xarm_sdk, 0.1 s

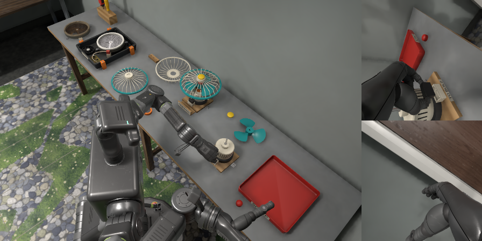R 398 -348 678, 99 3 12, 3 -100 2, 96, tips 15 -12 123, 21 106 124, 4 106 125, -13 107 122, -28 104 102. L 414 170 88, 42 27 -86, -54 84 0, 17, tips 15 -25 124, 15 -69 125, 6 -45 63, -10 -43 56, -22 -42 51. Base. Camera 155 -478 1298, 9 59 -80, 99 -13 1
right.set_servo_cartesian([397.9, -348.2, 677.7, 11.1, -82.8, 170.7])
right.set_gripper_position(850)
right.move_thumb(14.9, -12.1, 123.1)
right.move_index(21.1, 105.6, 124.2)
right.move_middle(3.9, 106.3, 125.3)
right.move_ring(-12.5, 106.7, 121.6)
right.move_little(-28.1, 104.4, 102.2)
left.set_servo_cartesian([413.7, 169.8, 88.4, 179.8, 30.1, -147.4])
left.set_gripper_position(149)
left.move_thumb(14.6, -25.5, 124.1)
left.move_index(15.2, -69.4, 125.2)
left.move_middle(6.2, -45.2, 62.8)
left.move_ring(-10.0, -43.1, 55.7)
left.move_little(-22.1, -41.9, 50.6)
base.move(0.0, 0.0, 0.0)

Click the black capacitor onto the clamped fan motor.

right.set_servo_cartesian([398.0, -348.1, 677.6, 11.6, -82.8, 170.2])
right.move_thumb(14.9, -12.0, 123.1)
left.set_servo_cartesian([424.7, 176.5, 76.3, 179.8, 30.2, -146.7])
left.set_gripper_position(16)
left.move_thumb(19.2, -65.5, 106.1)
left.move_index(22.1, -29.3, 106.3)
left.move_ring(-10.4, -42.5, 56.0)
left.move_little(-21.5, -41.5, 51.0)
base.move(0.0, 0.1, 0.0)
